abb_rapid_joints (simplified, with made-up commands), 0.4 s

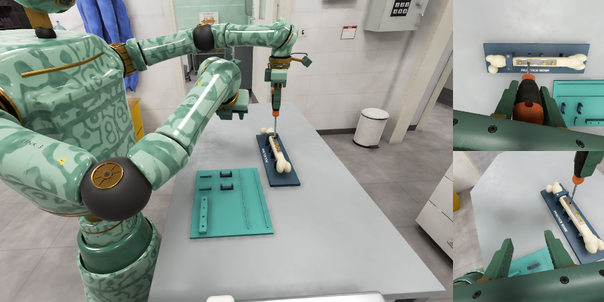R joints 82 12 -66 92 -116 79 -39, 477 119 1071, 1 71 -71, 100 -1 1, 50. L joints 109 30 -100 60 136 -112 64, 614 262 1058, 1 2 -100, -4 -100 -2, 33. Torso joints 321. Base. Camera 572 -495 1345, -15 82 -54, 99 16 -3
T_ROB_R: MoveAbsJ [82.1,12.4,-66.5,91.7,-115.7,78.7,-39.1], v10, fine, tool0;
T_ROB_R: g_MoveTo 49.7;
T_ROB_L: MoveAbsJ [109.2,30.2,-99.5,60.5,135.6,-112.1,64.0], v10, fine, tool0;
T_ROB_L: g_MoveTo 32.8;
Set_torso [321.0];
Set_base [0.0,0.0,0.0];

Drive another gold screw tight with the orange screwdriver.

T_ROB_R: MoveAbsJ [82.1,12.3,-66.5,91.6,-115.6,78.7,-39.1], v10, fine, tool0;
T_ROB_L: MoveAbsJ [103.1,30.3,-87.3,59.7,130.0,-120.3,12.0], v150, fine, tool0;
T_ROB_L: g_MoveTo 0.1;
Set_base [0.0,-0.1,0.0];
